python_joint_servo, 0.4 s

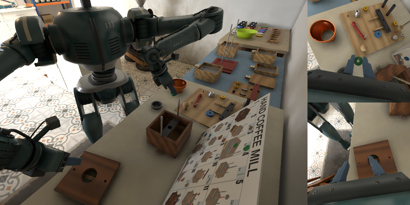R joints 72 44 -73 83 -74 97 -96, 452 -191 93, -36 34 -87, 69 73 0, 59. L joints 105 48 -115 139 81 -104 -11, 306 263 117, 9 50 -86, 98 -18 0, 24. Torso joints 356. Base. Camera 804 -62 512, -72 32 -62, 42 91 -2
right.servo_j([1.256, 0.762, -1.270, 1.457, -1.284, 1.696, -1.681])
right.gripper.move(0.059)
left.servo_j([1.838, 0.838, -2.002, 2.434, 1.417, -1.810, -0.188])
left.gripper.move(0.024)
torso.move(0.356)
base.move(0.000, 0.000, 0.000)

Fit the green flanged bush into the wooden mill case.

right.servo_j([1.256, 0.762, -1.270, 1.457, -1.284, 1.696, -1.680])
left.servo_j([1.876, 0.586, -1.926, 2.346, 1.372, -1.719, -0.523])
left.gripper.move(0.000)
